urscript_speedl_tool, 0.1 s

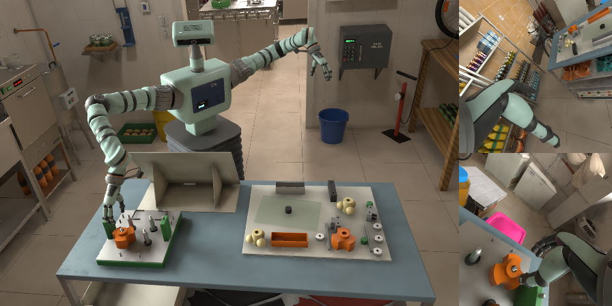R -469 842 993, 1 100 0, -38 1 -92, 46, tips 12 10 105, 20 69 105, 5 68 105. L 380 673 1723, 0 100 0, -60 0 80, 81, tips 13 10 103, 18 -89 104, 3 -89 105. Base. Camera 1003, -5 53 85, 100 9 0

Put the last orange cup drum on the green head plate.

speedl(in_tool([-0.020, 0.004, 0.004, 0.00, 0.00, 0.00]), a=5) # right
rq_move(109) # right
set_thumb([0.000, 0.000, 0.000]) # right
set_index([0.000, 0.000, 0.000]) # right
set_middle([0.000, 0.000, 0.000]) # right
speedl(in_tool([0.016, 0.018, -0.010, 0.02, -0.01, 0.00]), a=5) # left
rq_move(0) # left
set_thumb([0.000, 0.000, 0.000]) # left
set_index([0.000, 0.000, 0.000]) # left
set_middle([0.000, 0.000, 0.000]) # left
set_base([0.043, 0.033, 0.09])
